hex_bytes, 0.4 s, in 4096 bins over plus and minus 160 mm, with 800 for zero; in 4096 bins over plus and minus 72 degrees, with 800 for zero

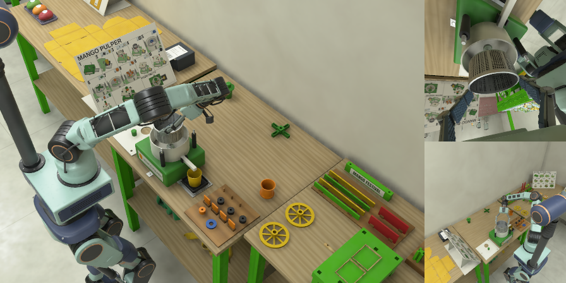R -176 1251 1303, -69 70 15, -22 0 -98, 116. Base. Camera 2264, 0 72 69, 100 0 0

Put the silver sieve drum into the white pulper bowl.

8CE8108C87FD7F3802397800800800
